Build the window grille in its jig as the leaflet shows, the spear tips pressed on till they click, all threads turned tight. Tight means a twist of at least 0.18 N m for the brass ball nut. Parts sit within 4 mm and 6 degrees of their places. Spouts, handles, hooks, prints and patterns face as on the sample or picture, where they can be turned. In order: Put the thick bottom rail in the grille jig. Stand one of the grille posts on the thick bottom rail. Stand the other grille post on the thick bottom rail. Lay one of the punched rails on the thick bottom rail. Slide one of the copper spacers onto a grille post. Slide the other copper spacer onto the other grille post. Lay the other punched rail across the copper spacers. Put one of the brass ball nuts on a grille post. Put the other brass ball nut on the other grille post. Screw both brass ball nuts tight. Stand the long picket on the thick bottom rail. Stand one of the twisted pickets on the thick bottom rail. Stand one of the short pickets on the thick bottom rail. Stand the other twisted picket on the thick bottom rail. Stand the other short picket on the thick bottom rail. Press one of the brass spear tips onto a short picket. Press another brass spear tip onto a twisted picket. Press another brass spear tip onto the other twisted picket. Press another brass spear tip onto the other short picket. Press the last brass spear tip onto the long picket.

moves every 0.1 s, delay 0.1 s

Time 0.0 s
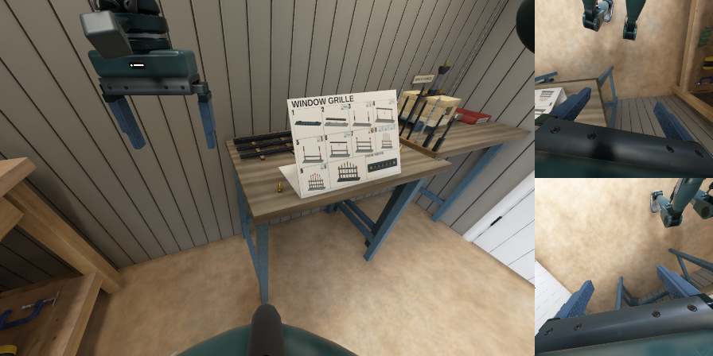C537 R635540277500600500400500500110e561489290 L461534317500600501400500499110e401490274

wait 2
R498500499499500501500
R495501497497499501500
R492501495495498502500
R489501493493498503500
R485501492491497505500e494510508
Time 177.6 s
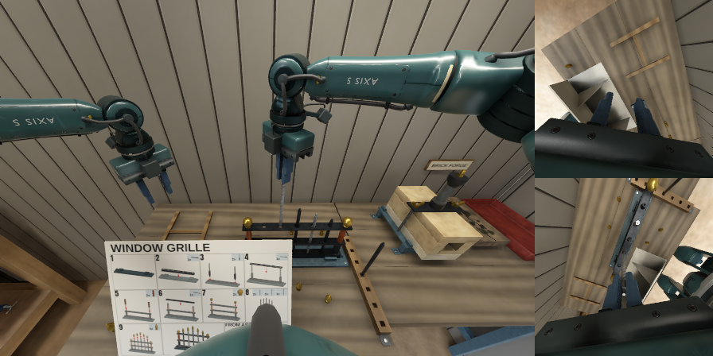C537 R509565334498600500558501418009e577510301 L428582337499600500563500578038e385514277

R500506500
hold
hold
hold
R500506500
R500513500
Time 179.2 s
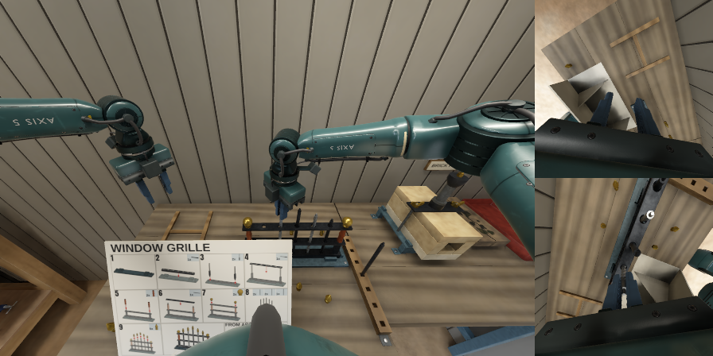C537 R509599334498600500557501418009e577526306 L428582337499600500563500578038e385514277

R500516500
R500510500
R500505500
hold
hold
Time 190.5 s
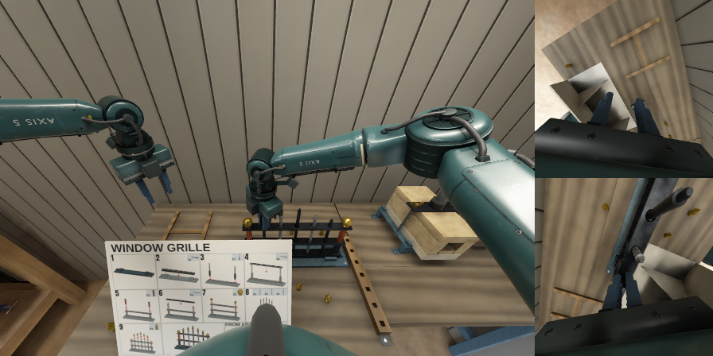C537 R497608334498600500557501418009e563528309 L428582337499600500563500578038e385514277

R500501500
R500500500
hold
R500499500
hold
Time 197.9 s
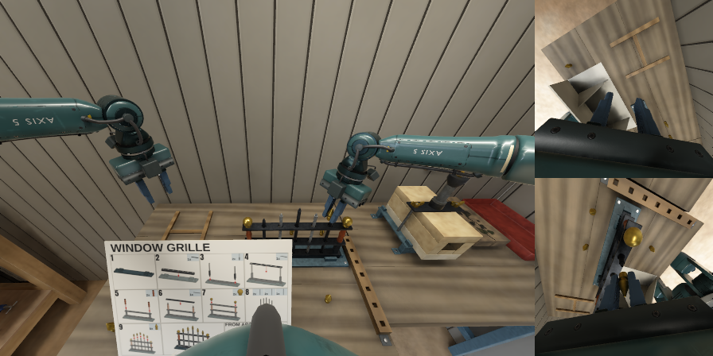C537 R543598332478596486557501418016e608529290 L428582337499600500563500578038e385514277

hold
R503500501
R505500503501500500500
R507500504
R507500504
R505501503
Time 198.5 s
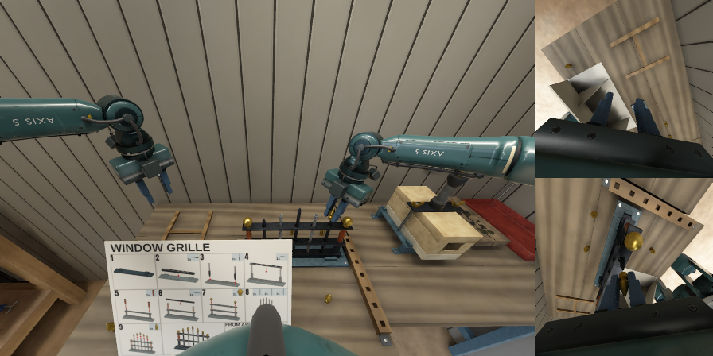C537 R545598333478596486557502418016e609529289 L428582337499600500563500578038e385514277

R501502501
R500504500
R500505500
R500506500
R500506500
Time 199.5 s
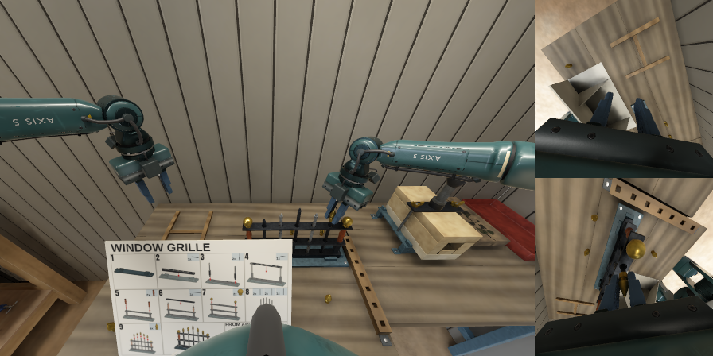C537 R546601335477596487557502418016e609531290 L428582337499600500563500578038e385514277

R500507499
R500510498e499500501
R501512498
R501514498
hold
hold
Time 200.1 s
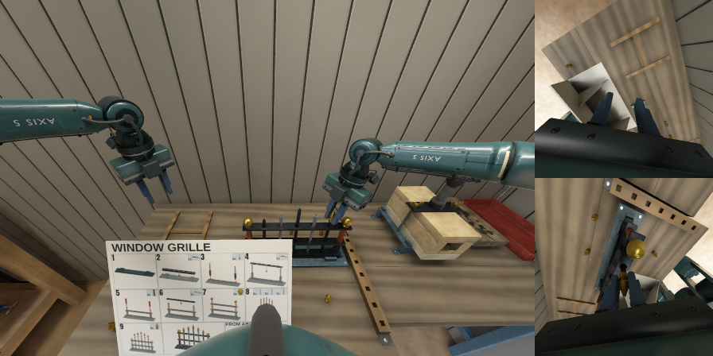C537 R546602335477596487557503418016e609531290 L428582337500600500563500578038e385514277

hold
R501514498499500499500
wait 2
R501508499
R501502499
R501497499
R501493499
R500489499
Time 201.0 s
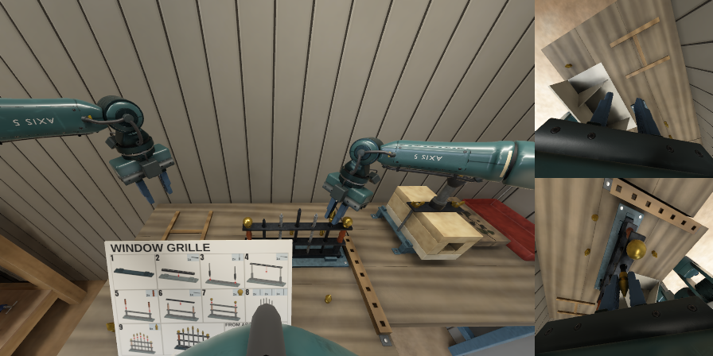C537 R546602334477596487557503418016e609530289 L428582337499600500563500578038e385514277

R500490500
R500493500
hold
R500498500
hold
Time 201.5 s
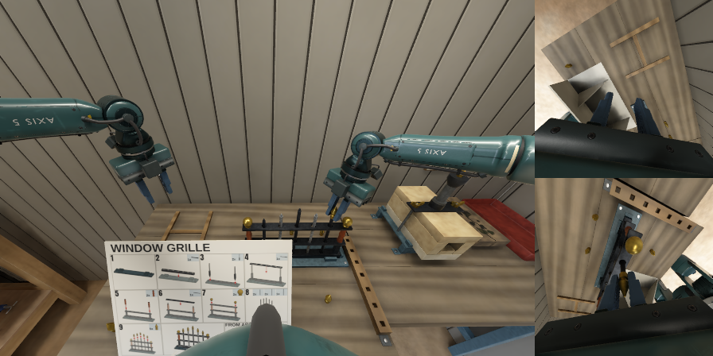C537 R546598334478597487557502418016e609529289 L428582337499600500563500578038e385514277

hold
hold
hold
R500503500
R500506500
R500508500
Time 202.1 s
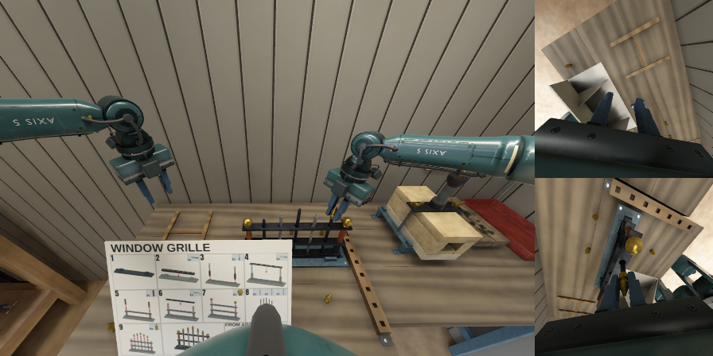C537 R546599334478597487557502418016e609529289 L428582337499600500563500578038e385514277

R500508500
R500507500
R500505500
R500503500
hold
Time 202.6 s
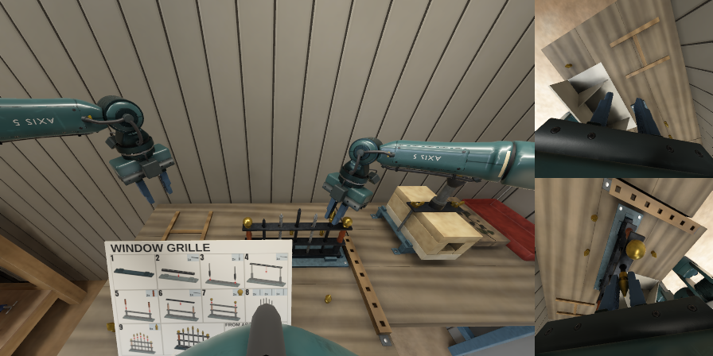C537 R546602334478597487557502418016e609531289 L428582337499600500563500578038e385514277

hold
R500501500500500500514
R500500500
hold
hold
hold
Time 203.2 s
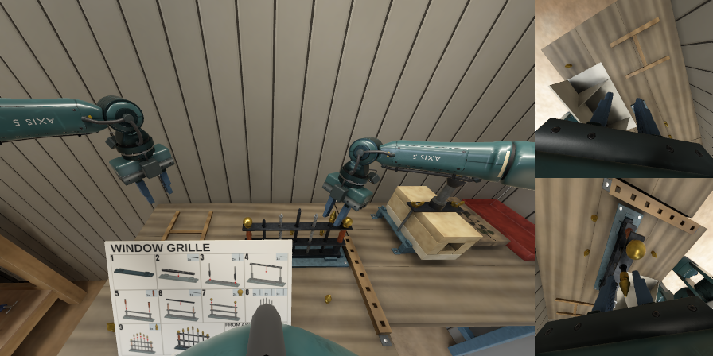C537 R546602334478597487557502418030e609531289 L428582337499600500563500578038e385514277

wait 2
R500492500
R500483500
R500472500
R498465500500499500508
R489467505500495500500
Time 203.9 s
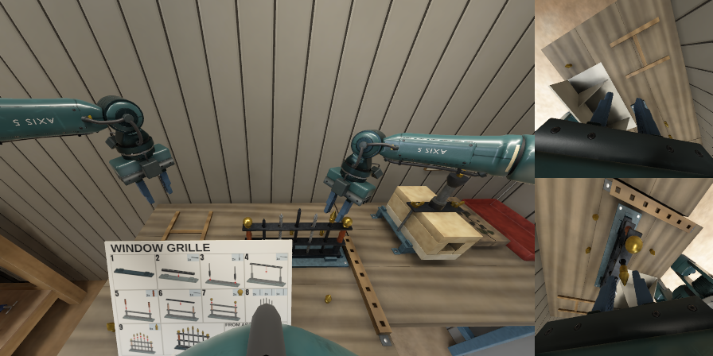C537 R546595334478597487557502418030e609528289 L428582337499600500563500578038e385514277

R478475512500491500500
R466487522500486500500
R461498530500483500500
R463514534500482500500
R471527534500481500500
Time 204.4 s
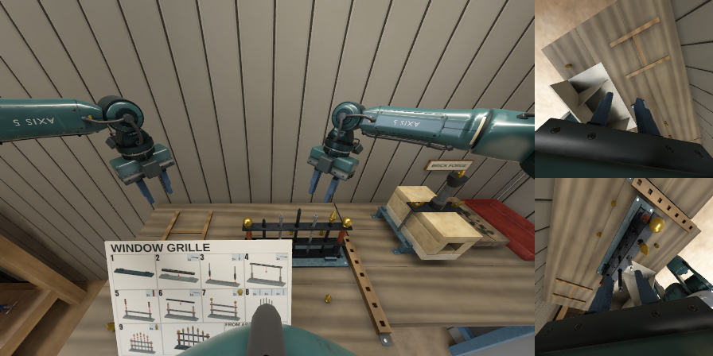C537 R533585343480597483571502430038e596525298 L428582337499600500563500578038e385514277

R481540529501480499500
R490548522502480499500
R496553516503481499500
R499555512503481499500
R500557508504481499500
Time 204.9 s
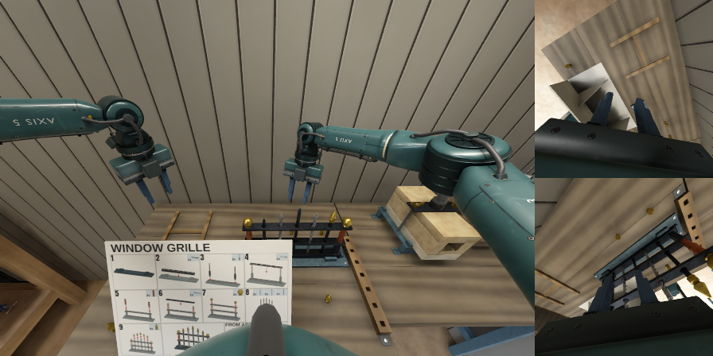C537 R524605356488597479591502459038e574538308 L428582337499600500563500578038e385514277

R501558506504481499500
R501554504504483499500
R501548503503486500500
R501536502502490500500
R501523501501494500500
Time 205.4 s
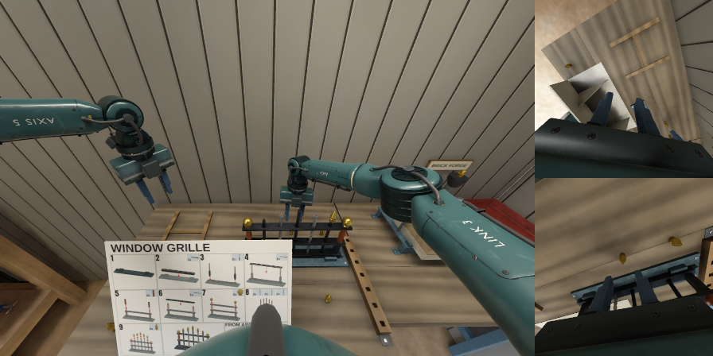C537 R524634359496598482599502490038e563554308 L428582337499600500563500578038e385514277

R500510500
R500503500501499500500
hold
hold
hold
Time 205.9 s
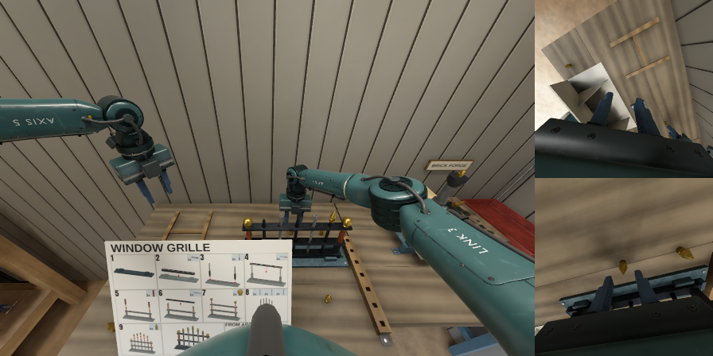C537 R524640359497599483600502496038e560558308 L428582337499600500563500578038e385514277

R500507500
R500514499
R500523498
R500527499
R499524499
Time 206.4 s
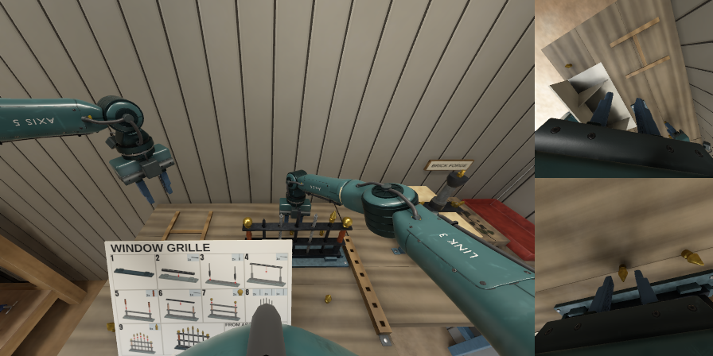C537 R524647359497599483600502496038e558561307 L428582337499600500563500578038e385514277

R499516500
R500508501
hold
hold
R500499500500500499462
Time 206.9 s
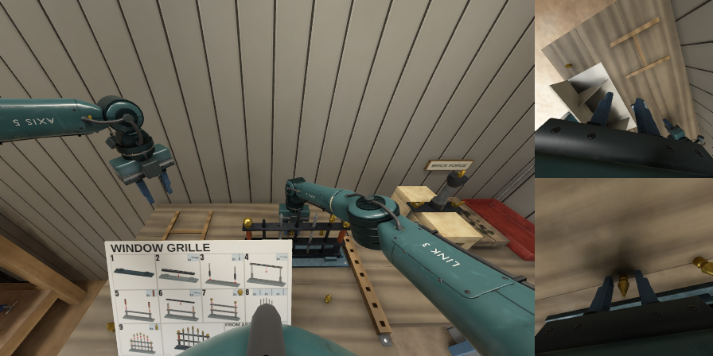C537 R524653359497599483600502496038e551567305 L428582337499600500563500578038e385514277

hold
hold
hold
hold
hold
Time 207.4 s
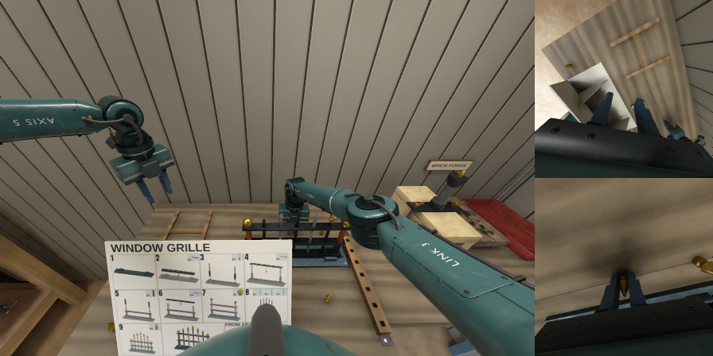C537 R524653359498599483600501496016e551567305 L428582337499600500563500578038e385514277

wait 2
R500493500
R500485500
R500471500
R500460499499499500500e523469508
R499450500500498501500
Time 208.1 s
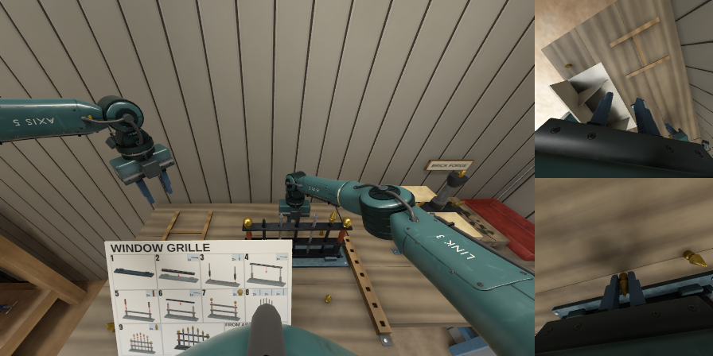C537 R524644359498599483600501496016e557562307 L428582337499600500563500578038e385514277

R498446500499498500500
R498444500499498500500
R498444500499497500500
R498444497500497500500
R499445494500497500500
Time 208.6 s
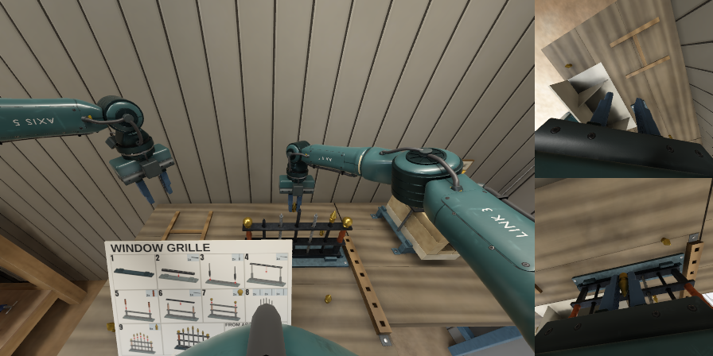C537 R523615359498599483600502500016e566544309 L428582337499600500563500578038e385514277

R501446489500497500500
R505448484499498500500
R509453475499498500500
R513461467499497500500
R518475460e538478483
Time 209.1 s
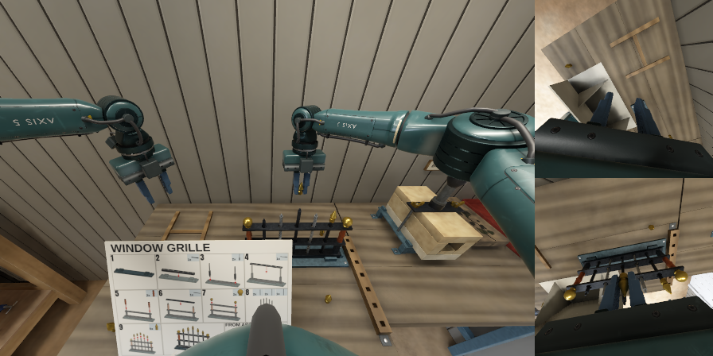C537 R525589350499599483600502505016e576528306 L428582337499600500563500578038e385514277

R521490457499498500500
R519509462
R515521471499499500500
R509525484
R504519493
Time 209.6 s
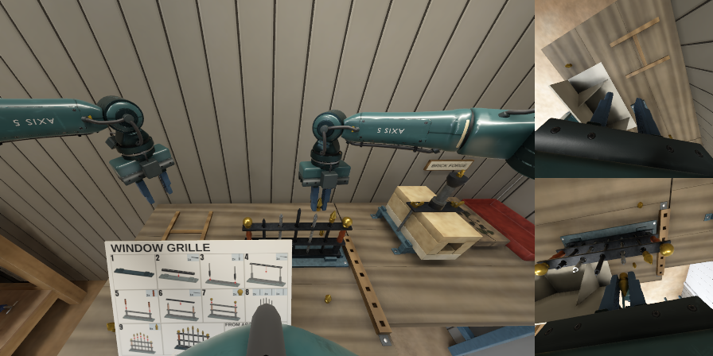C537 R534589331500598483600502508016e594523298 L428582337499600500563500578038e385514277

R501511498
hold
hold
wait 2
R499500503
R499500505
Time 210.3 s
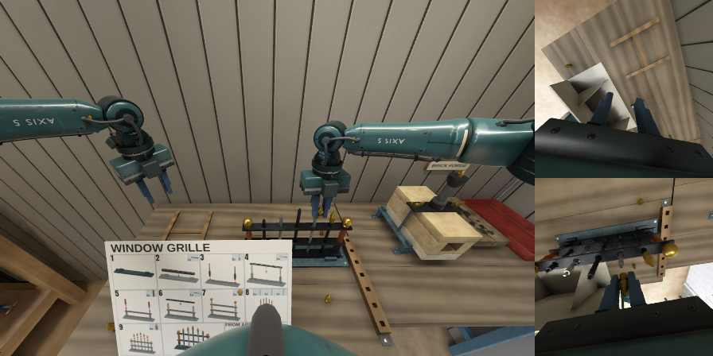C537 R535593330500598482600502508016e595525298 L428582337499600500563500578038e385514277

R499500506
R499500506501500501500
R499500506
R500500506
hold
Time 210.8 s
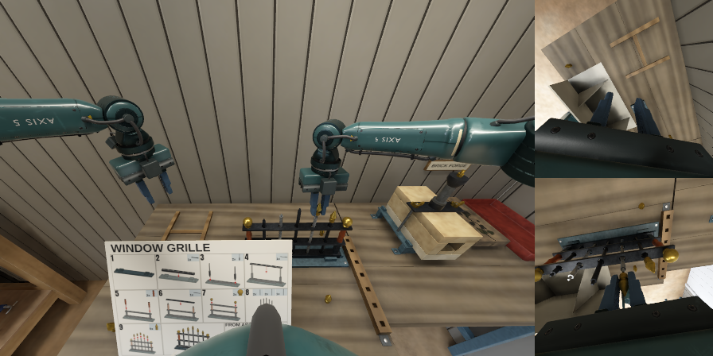C537 R534593333499599483600503508016e594526299 L428582337499600500563500578038e385514277

R500502501
R500503500
R500505500
R500506500
R500507500
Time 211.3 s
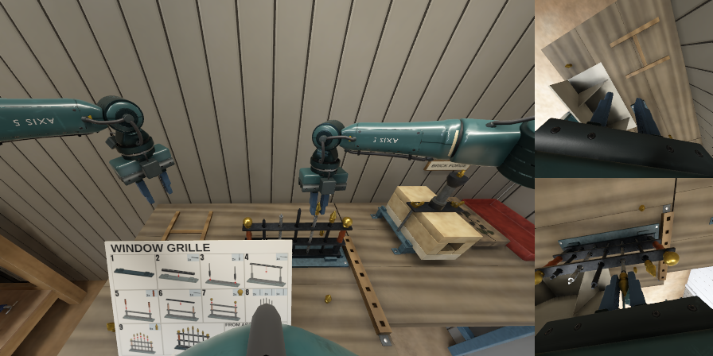C537 R534594334499599483600503508016e594527299 L428582337499600500563500578038e385514277

R500506500
R500506500
hold
hold
hold
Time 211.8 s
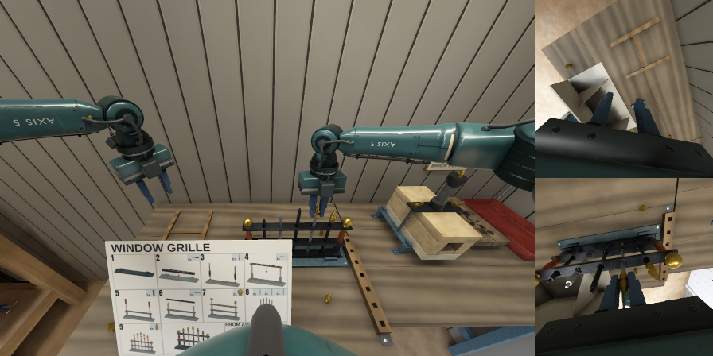C537 R534597334499599483600503508016e594528300 L428582337499600500563500578038e385514277

R501507499
R501510499
R501512499
R501514499
hold
hold
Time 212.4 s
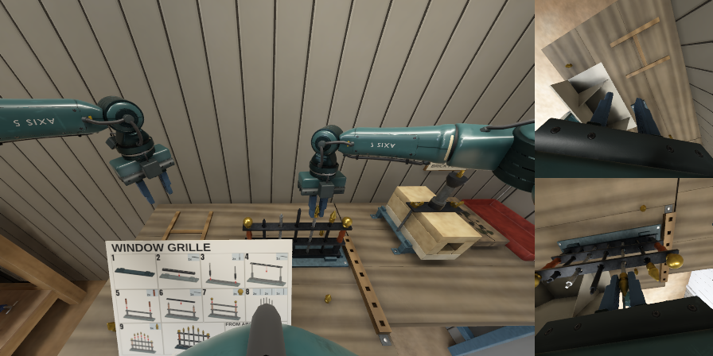C537 R534597335498599484600503508016e594528300 L428582337499600500563500578038e385514277

R502514498
hold
R502514499
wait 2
R502508499
R502502500
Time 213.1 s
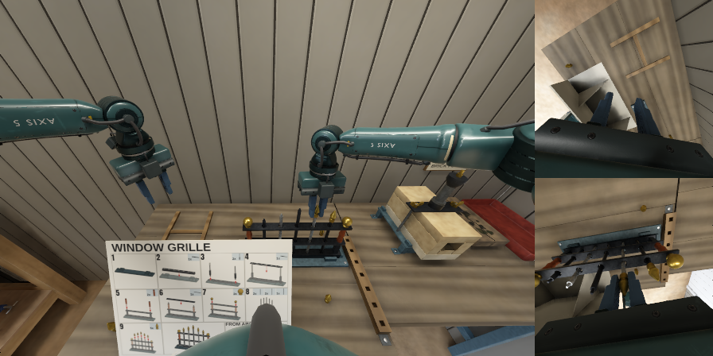C537 R534597335498599484600503508016e594528300 L428582337499600500563500578038e385514277

R501497500
R501493500
R500490499
R500490500
R500493500
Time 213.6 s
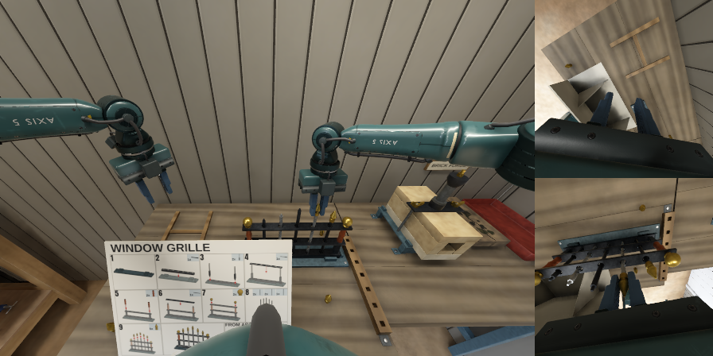C537 R534595334499599483600503508016e594527299 L428582337499600500563500578038e385514277

R500496500
R500498500
hold
hold
hold
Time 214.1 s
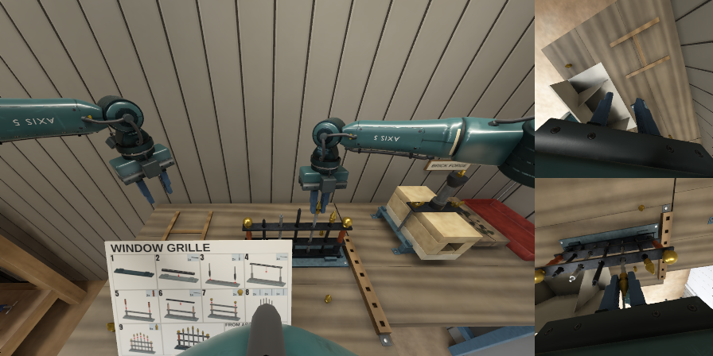C537 R534593334499599483600503508016e594526299 L428582337499600500563500578038e385514277

hold
R500503500
R500506500
R500508500
R500508500
R500507500
R500505500
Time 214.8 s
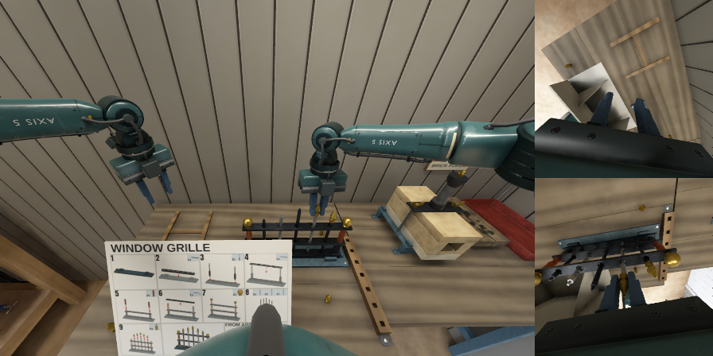C537 R534596334499599483600503508016e594528299 L428582337499600500563500578038e385514277

R500503500
hold
hold
R501501500500500500514
R501500500
hold
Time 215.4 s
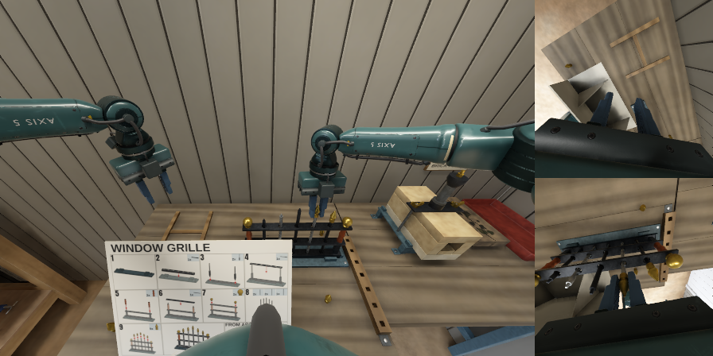C537 R534597334499599483600503508020e594528300 L428582337499600500563500578038e385514277

hold
hold
hold
hold
R500492500
R500483500
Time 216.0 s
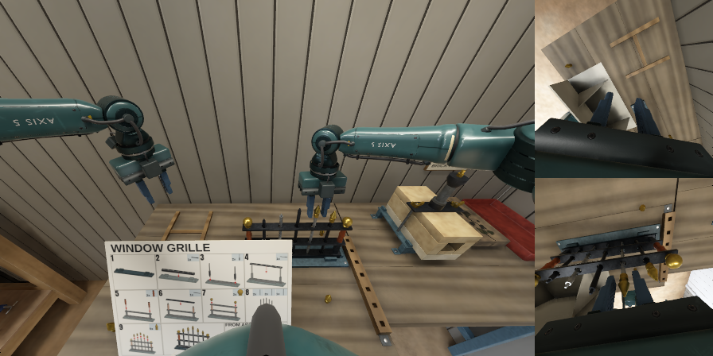C537 R534597334499599483600503508030e594528299 L428582337499600500563500578038e385514277

R500472500e499484497
R501465502500500500508
R508467511501500500500
R517476521503500500500
R527490532504500500500
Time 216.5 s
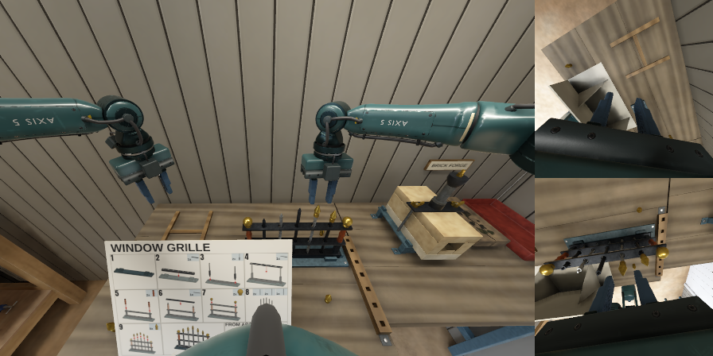C537 R536583336499599484600503508038e594521298 L428582337499600500563500578038e385514277

R533503539505500500500
R531522538506500500500
R526536532506500500500
R519548523505500500500
R513554515505500500500
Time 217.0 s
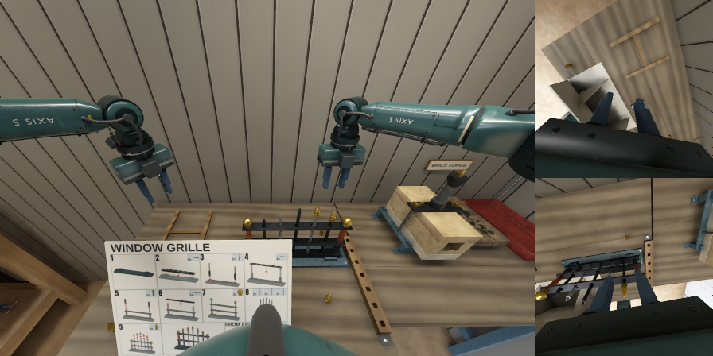C537 R550588354498600493600502508038e596526298 L428582337499600500563500578038e385514277

R507557509505500500500
R504558505
R502558503502500500500e494524505
R501557502
R500553501502500500500
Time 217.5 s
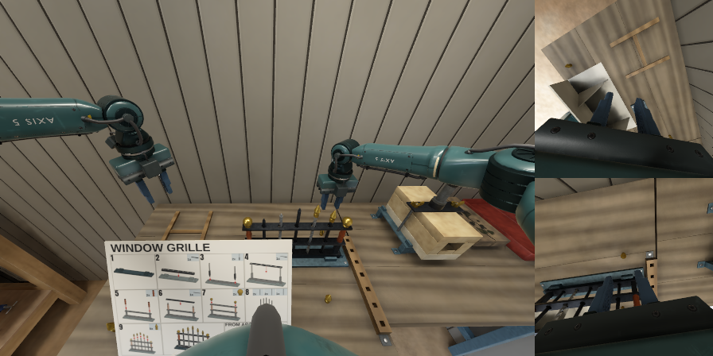C537 R554617359498600499600502508038e595539300 L428582337499600500563500578038e385514277

R500548500
R500535500
R500522501
R500510501
hold
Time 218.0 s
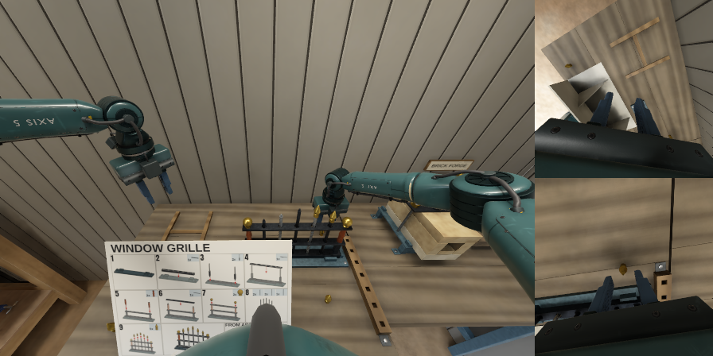C537 R555639359499600500600501508038e590551302 L428582337499600500563500578038e385514277

R500500500
hold
hold
R499506499
R499513498
R499523498
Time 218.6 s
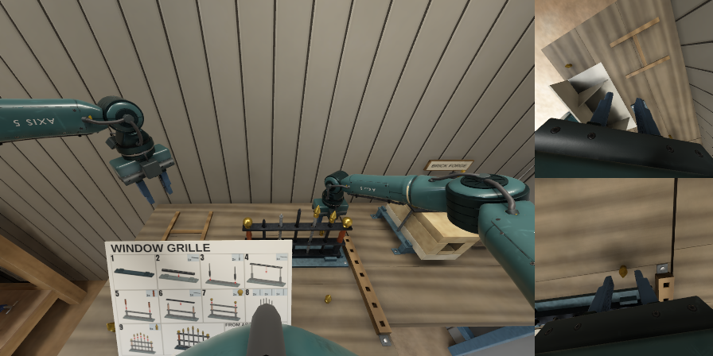C537 R554642359498600500600502508038e590552302 L428582337499600500563500578038e385514277

R499527499
R499524499
R499516500
R500508500
hold
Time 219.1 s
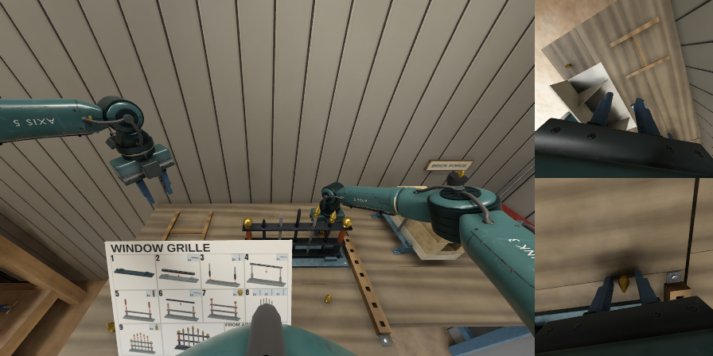C537 R554653358499600500600501508038e586559302 L428582337499600500563500578038e385514277

hold
R500500500500500500462
hold
hold
hold
hold
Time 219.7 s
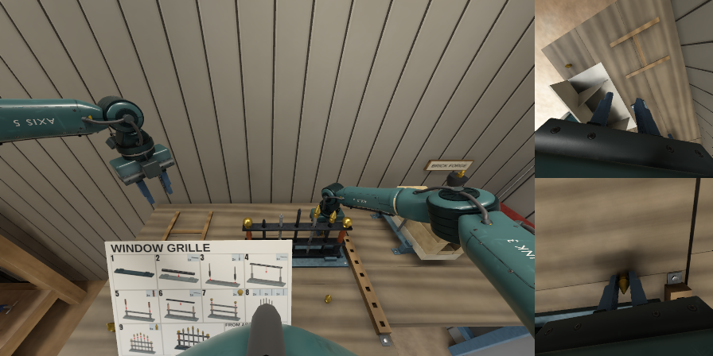C537 R554653358498600500600502508017e586559302 L428582337499600500563500578038e385514277

hold
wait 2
R500494500
R500485500
R501472501
R503461502
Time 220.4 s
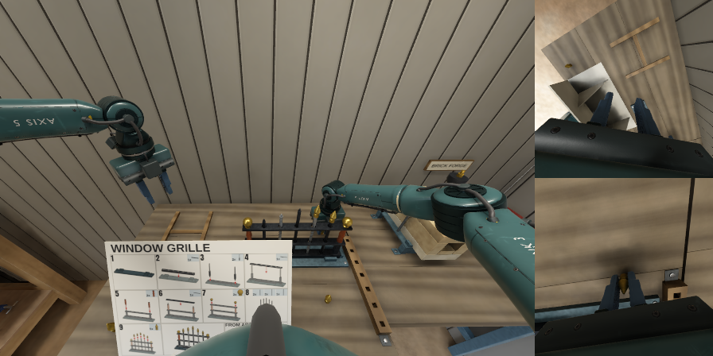C537 R554649358499600500600501508016e587558302 L428582337499600500563500578038e385514277

R504452504
R504448505
R503446505
R501446503e507470497 Le500501500
R499446501
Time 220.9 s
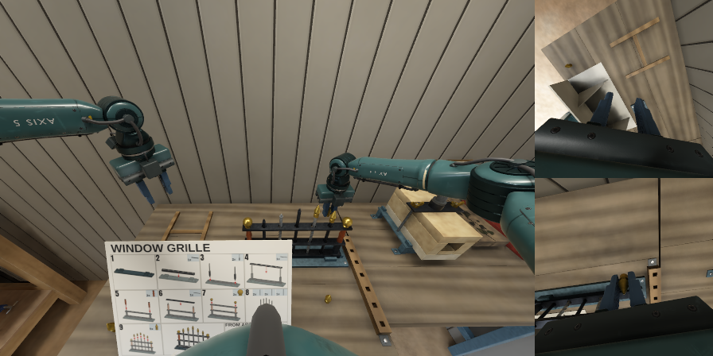C537 R556622360498600501600502508016e594544300 L428582337499600500563500578038e385514277

R496447498
R491448493
R486450489
R479454483
R474459478499499500500
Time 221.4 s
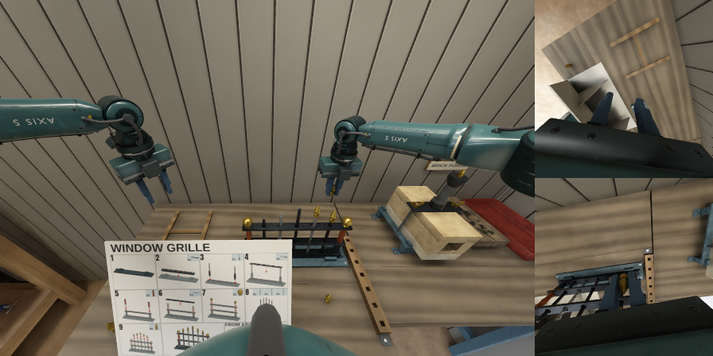C537 R551595357498600501600502508016e597530298 L428582337499600500563500578038e385514277

R469468472
R464476469e493480499
R462486466e491484501
R461495465
R464505467
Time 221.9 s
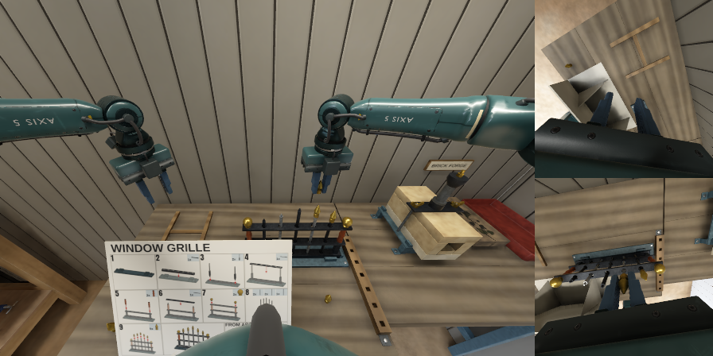C537 R533582341499600500600501509016e595520297 L428582337499600500563500578038e385514277

R470511473
R480514482
R489514491
R497509496
hold
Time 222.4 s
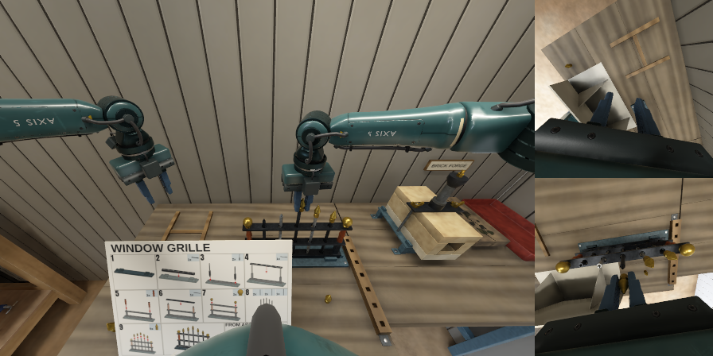C537 R522587331498600499600502509016e590520300 L428582337499600500563500578038e385514277

hold
hold
hold
R500500503
R500500505
R499500506501500499500
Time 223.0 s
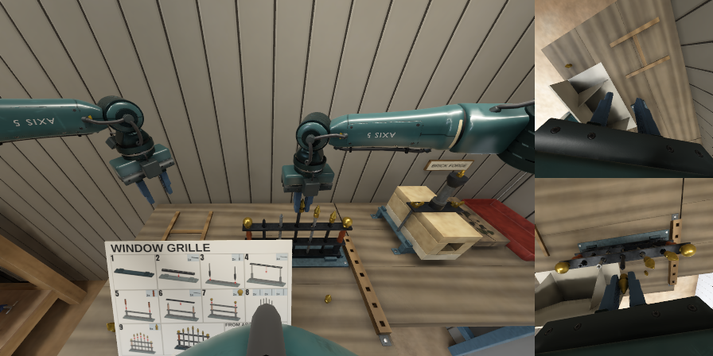C537 R522588331498600499600502509016e590521300 L428582337499600500563500578038e385514277

R499499506
R500499506
R501499506
R500501504
hold
